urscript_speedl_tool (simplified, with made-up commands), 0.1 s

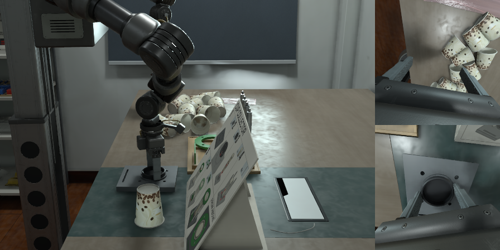R -109 589 1284, 0 100 0, 30 0 -95, 71. L -114 404 1973, 0 100 0, 98 0 -19, 110. Base. Camera 625, 0 33 94, 100 1 0

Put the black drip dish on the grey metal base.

right: speedl(in_tool([0.000, 0.000, 0.000, 0.00, 0.00, 0.00]), a=5)
right: rq_move(55)
left: speedl(in_tool([0.000, 0.000, 0.000, 0.00, 0.00, 0.00]), a=5)
left: rq_move(0)
set_base([0.000, 0.000, 0.00])
